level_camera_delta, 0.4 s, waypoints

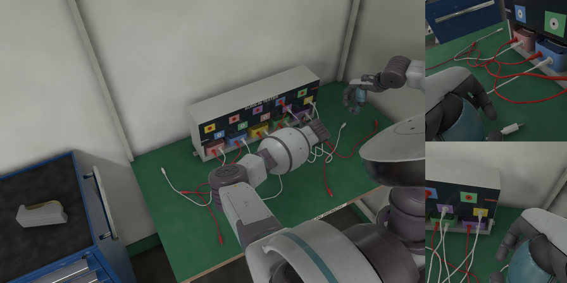R 456 976 1050, -28 94 -19, -11 17 98, 7, tips 24 39 133, 26 78 135, 9 55 93. L 168 1163 957, -6 96 29, 95 -3 31, 7, tips 24 -39 134, 27 -78 136, 9 -55 92. Base. Camera 1190, -6 73 68, 100 8 0

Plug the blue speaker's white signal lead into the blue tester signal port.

R500500500500500500501t500500500i500500500m500500500 L495521516500500500499t500500500i500500500m500500499 B500500500
